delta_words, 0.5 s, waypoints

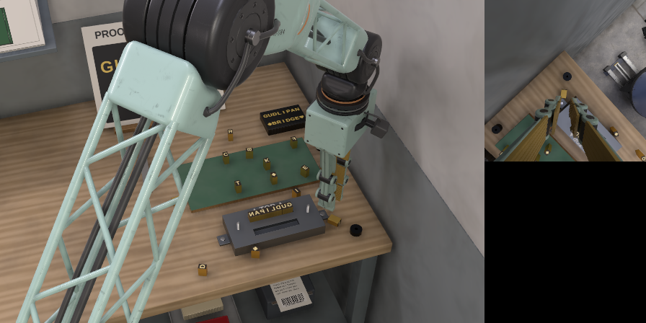R 161 993 914, -1 100 0, -55 -1 -83, 21. Base. Camera 1077, -1 70 71, 100 1 0

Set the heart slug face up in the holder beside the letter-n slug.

R right 16 down 38 near 4 cw 1 B500500500
